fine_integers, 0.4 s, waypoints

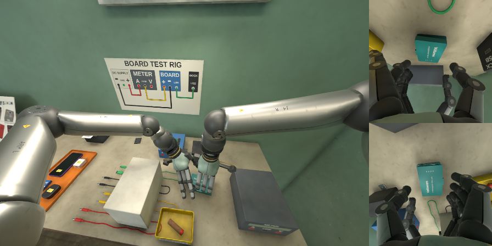R 444 -21 88, 3 0 -100, -99 14 -3, 84, tips 0 -52 145, 23 50 146, 0 50 147, -23 50 147. L 455 28 72, -6 -58 -81, 99 -10 0, 83, tips 0 51 145, 23 -98 133, 0 -50 146, -23 -101 131. Base. Camera 141 17 594, 79 15 -59, 18 -98 0
44437,-2123,8769,-20487,23573,-331,8353,0,-5168,14473,2303,4991,14641,0,4955,14694,-2303,4999,14651,45496,2803,7202,19676,17772,-6329,8335,0,5116,14509,2303,-9777,13337,0,-4988,14647,-2303,-10091,13075,0,0,0

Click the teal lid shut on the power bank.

44470,-2297,2419,-20600,23582,-423,8380,0,-5202,14470,2303,5000,14633,0,4928,14673,-2303,4945,14613,45371,2407,1779,19738,17830,-6297,8253,0,5129,14502,2303,-10237,12872,0,-4969,14650,-2303,-10274,12898,1,-12,3
